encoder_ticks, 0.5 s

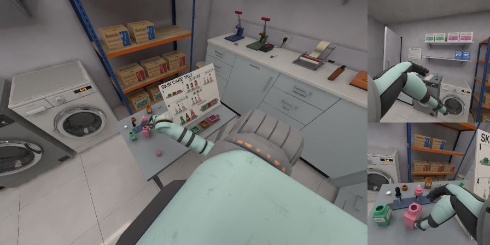R joints 3 17 -11 113 17 -81 104, 464 -248 96, 43 36 -83, 64 -77 0, 60, tips 13 3 105, 20 75 105, 5 76 105. L joints -39 53 69 131 116 -51 53, 284 453 467, 65 -61 -46, -76 -51 -40, 81, tips 13 10 103, 18 -89 104, 3 -89 105. Torso joints 405. Base. Head -49 51. Camera 44 -56 652, 41 -47 -78, -75 -66 1
2077,2246,1922,3336,2240,1125,3229,60,13,3,105,20,75,105,5,76,105,1602,2653,2829,3534,3366,1463,2653,81,13,10,103,18,-89,104,3,-89,105,405,0,0,2048,1495,2629

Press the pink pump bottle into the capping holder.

2103,2226,1891,3231,2170,1213,3238,50,13,7,105,20,72,105,5,71,105,1602,2653,2829,3534,3367,1463,2653,81,13,10,103,18,-89,104,3,-89,105,405,0,0,2048,1496,2629
